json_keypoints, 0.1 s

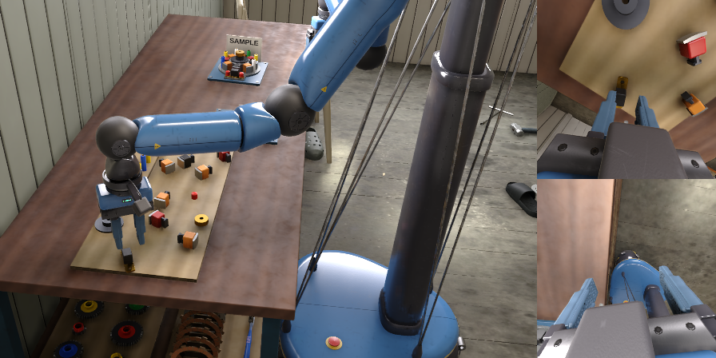R 178 -493 108, 0 0 -100, -94 -33 0, 94. L 551 433 60, 0 0 -100, -89 -46 0, 31. Base. Camera 247 1275 783, 4 -83 -55, -100 -8 5
{"right": {"points": [178.4, -493.4, 227.8, 232.2, -474.3, 107.9, 124.5, -511.7, 107.8]}, "left": {"points": [551.6, 433.1, 179.7, 528.2, 421.4, 59.8, 573.8, 444.7, 59.6]}, "base": [0.0, 0.0, 0.000]}

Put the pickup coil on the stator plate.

{"right": {"points": [178.4, -493.8, 227.6, 232.1, -474.7, 107.6, 124.4, -512.1, 107.6]}, "left": {"points": [555.0, 447.5, 178.0, 531.8, 435.4, 58.1, 577.1, 459.3, 57.9]}, "base": [0.0, -0.1, 0.000]}
